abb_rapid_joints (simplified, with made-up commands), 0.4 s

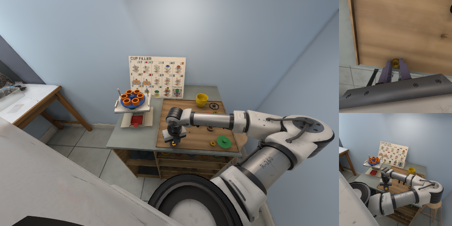R joints 42 98 -102 139 -93 76 54, 523 134 821, -1 0 -100, 68 -73 0, 21. Torso joints 610. Base. Camera 242 33 1400, 61 28 -74, 41 -91 0
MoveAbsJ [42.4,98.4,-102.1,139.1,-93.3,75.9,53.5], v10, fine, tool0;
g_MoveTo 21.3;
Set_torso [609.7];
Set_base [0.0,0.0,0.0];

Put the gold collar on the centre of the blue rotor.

MoveAbsJ [42.4,99.4,-99.8,139.2,-90.8,76.7,53.4], v30, fine, tool0;
g_MoveTo 11.2;
